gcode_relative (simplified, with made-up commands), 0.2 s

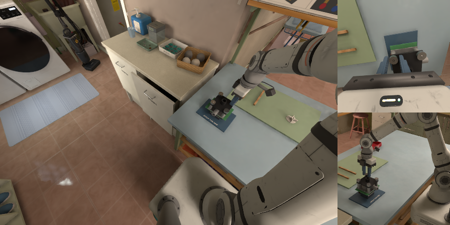R 480 215 130, 0 0 -100, -100 7 0, 30. Base. Camera -26 198 626, 38 37 -85, 69 -72 0

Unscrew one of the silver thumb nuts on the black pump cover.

G91 G1 X0.0 Y0.0 Z0.0 A0.0 B0.0 C-25.4 S30.3
